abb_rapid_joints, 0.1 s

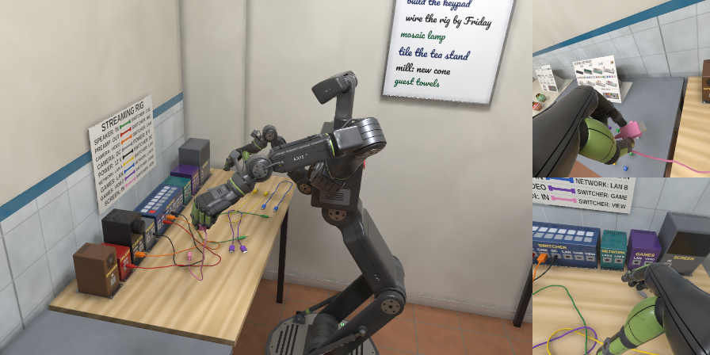R joints 19 17 4 127 29 -100 41, 468 -214 981, 13 46 -88, 95 -30 -2, 96, tips 15 -12 123, 21 106 124, 4 106 125, -13 107 122, -28 104 102. L joints 27 142 -46 107 121 -26 31, 341 597 1183, 27 -5 -96, -73 -66 -18, 8, tips 15 -30 125, 15 -61 125, 7 -45 63, -10 -43 56, -22 -42 51. Torso joints 442. Base. Camera -31 1621 1826, 18 -89 -42, -98 -21 4
T_ROB_R: MoveAbsJ [18.7,17.5,4.3,126.5,28.9,-99.7,40.8], vmax, fine, tool0;
T_ROB_R: g_MoveTo 96.0;
T_ROB_R: Set_thumb [15.0,-12.1,123.1];
T_ROB_R: Set_index [21.1,105.7,124.2];
T_ROB_R: Set_middle [4.0,106.4,125.3];
T_ROB_R: Set_ring [-12.5,106.7,121.6];
T_ROB_R: Set_little [-28.1,104.4,102.2];
T_ROB_L: MoveAbsJ [27.2,141.7,-46.0,107.1,120.5,-25.7,31.4], vmax, fine, tool0;
T_ROB_L: g_MoveTo 7.7;
T_ROB_L: Set_thumb [15.5,-29.9,124.5];
T_ROB_L: Set_index [15.5,-60.5,125.4];
T_ROB_L: Set_middle [6.5,-44.8,62.8];
T_ROB_L: Set_ring [-9.9,-43.1,56.1];
T_ROB_L: Set_little [-21.8,-41.5,50.8];
Set_torso [441.5];
Set_base [0.0,0.0,0.0];

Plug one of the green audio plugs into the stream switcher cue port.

T_ROB_R: MoveAbsJ [18.6,17.4,4.3,126.6,28.9,-99.6,40.8], vmax, fine, tool0;
T_ROB_R: Set_thumb [14.9,-12.0,123.1];
T_ROB_R: Set_ring [-12.6,106.7,121.6];
T_ROB_R: Set_little [-28.2,104.3,102.2];
T_ROB_L: MoveAbsJ [28.8,140.7,-45.2,106.2,119.4,-28.2,31.6], vmax, fine, tool0;
T_ROB_L: g_MoveTo 0.0;
T_ROB_L: Set_thumb [16.4,-43.9,120.6];
T_ROB_L: Set_index [17.7,-46.5,120.4];
T_ROB_L: Set_middle [6.5,-44.8,62.7];
T_ROB_L: Set_ring [-10.1,-42.9,56.0];
T_ROB_L: Set_little [-21.4,-41.6,50.7];
Set_base [0.2,0.0,0.0];
